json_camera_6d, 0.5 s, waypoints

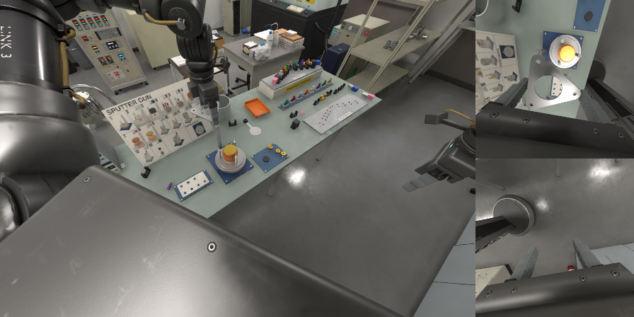R 460 50 408, 0 57 82, 80 -49 34, 69. L -101 -163 554, 0 56 83, 48 72 -49, 98. Base. Camera 1546, 0 -56 -83
{"right": {"position": [0.460, 0.050, 0.408], "rotation": [-0.596, -0.662, 0.454, 0.803, -0.491, 0.338], "gripper": 0.069}, "left": {"position": [-0.101, -0.163, 0.554], "rotation": [0.877, -0.396, 0.274, 0.481, 0.725, -0.493], "gripper": 0.098}, "base": [0.000, 0.000, 0.000]}

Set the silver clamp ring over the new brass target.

{"right": {"position": [0.459, 0.050, 0.408], "rotation": [-0.596, -0.662, 0.454, 0.803, -0.492, 0.336], "gripper": 0.069}, "left": {"position": [-0.103, -0.163, 0.553], "rotation": [0.876, -0.397, 0.272, 0.481, 0.725, -0.492], "gripper": 0.088}, "base": [0.022, -0.001, -0.119]}
